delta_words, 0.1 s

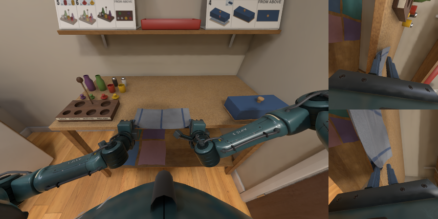R 131 403 353, 1 40 91, 1 -91 40, 20. L -150 401 350, -2 40 92, -1 -92 39, 18. Base. Head 0 41. Camera 470, 0 66 75, 100 0 0

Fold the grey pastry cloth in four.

R up 2 near 11 open 3 L up 1 near 9 tipaway 0 B500500500 E501500
